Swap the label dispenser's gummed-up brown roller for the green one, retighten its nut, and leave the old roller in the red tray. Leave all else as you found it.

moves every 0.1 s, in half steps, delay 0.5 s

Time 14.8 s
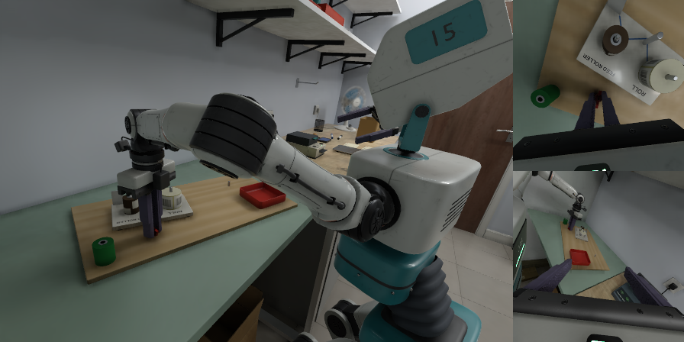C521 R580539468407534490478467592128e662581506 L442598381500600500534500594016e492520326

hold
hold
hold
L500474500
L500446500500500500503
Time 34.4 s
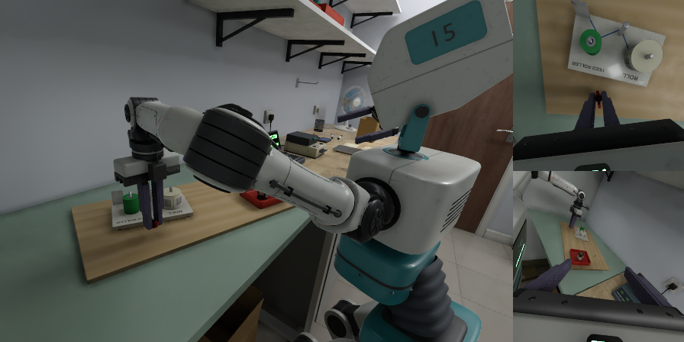C521 R580539468407534490478467592128e662581506 L442588381500600500563500578016e491522324

L427506564
L432510560
L456520539
L478530517
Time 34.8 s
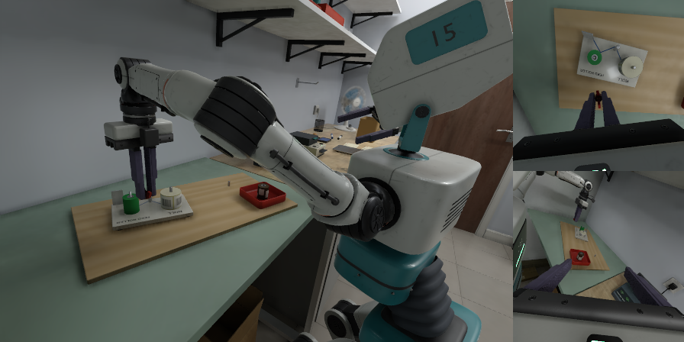C521 R580539468407534490478467592128e662581506 L436574386501600500563500578016e491516333

L492520502
L498508499
hold
hold
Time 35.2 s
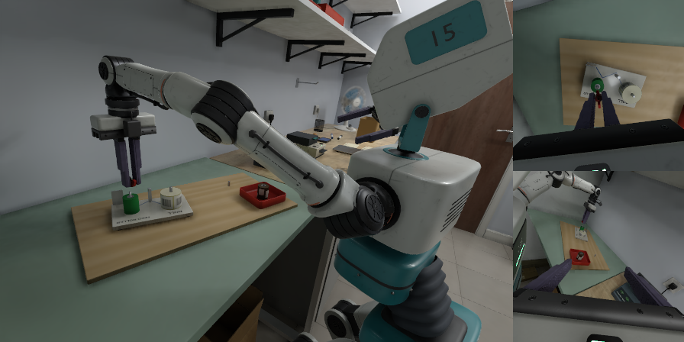C521 R580539468407534491478467592128e662581506 L421576400501600499563500578016e484519361

hold
hold
hold
L499500497
hold
